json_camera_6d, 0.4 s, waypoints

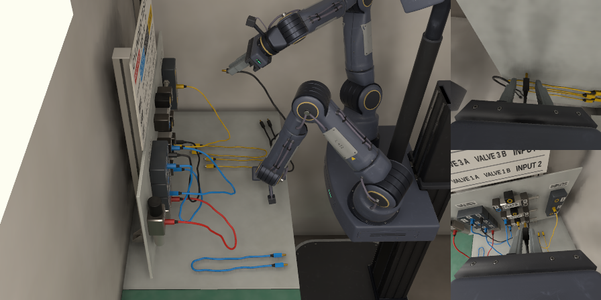R 23 -244 1661, -73 42 54, 13 -69 71, 13. L 151 84 1949, 6 6 100, -100 2 6, 39. Base. Camera 1466, 0 -71 -71
{"right": {"position": [0.023, -0.244, 1.661], "rotation": [-0.671, -0.590, -0.449, 0.134, -0.692, 0.710], "gripper": 0.013}, "left": {"position": [0.151, 0.084, 1.949], "rotation": [0.015, 0.998, -0.059, -0.998, 0.018, 0.059], "gripper": 0.039}, "base": [0.000, 0.000, 0.000]}

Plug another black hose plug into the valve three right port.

{"right": {"position": [0.024, -0.244, 1.661], "rotation": [-0.671, -0.590, -0.449, 0.134, -0.692, 0.709], "gripper": 0.000}, "left": {"position": [0.150, 0.084, 1.949], "rotation": [0.014, 0.998, -0.059, -0.998, 0.018, 0.059], "gripper": 0.000}, "base": [0.000, 0.000, 0.000]}
